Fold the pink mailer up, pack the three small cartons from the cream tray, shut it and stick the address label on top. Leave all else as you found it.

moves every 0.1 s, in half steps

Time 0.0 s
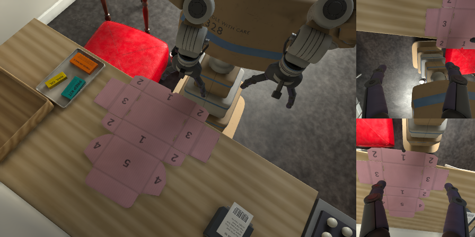C567 R516686354500600500591500458126t500426646i500574647e480604395 L578668337500600500409500542126t500575646i500426647e635592345

R499498503 L499498503
R499492503e496506493 L499492503e496502489
R499478503e490508483 L500478504e493500476
R499460503e488502479 L500460504e491492468
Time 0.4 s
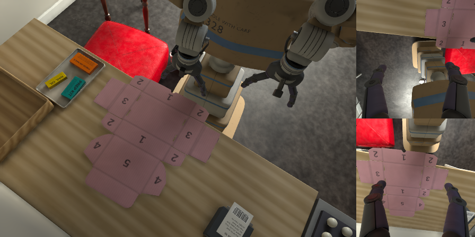C567 R516683354500600500591500458126t500426646i500574647e479604393 L578665337500600500409500542126t500575646i500426647e634592343

R501448502e494490481 L499448503e488484470
R500446504e499474489 L499446503e486478476
R500450504e502464496 L499450503e489470485
R500460504e501462497 L500460504e493466492
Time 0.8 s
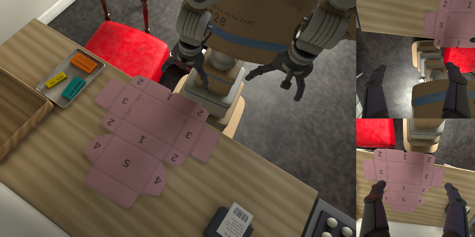C567 R516674354500600500591500458126t500426646i500574647e478600391 L578656337500600500409500542126t500575646i500426647e633587338

R501474502e500470496 L499472503e496468493
L499488503
R499498503
hold
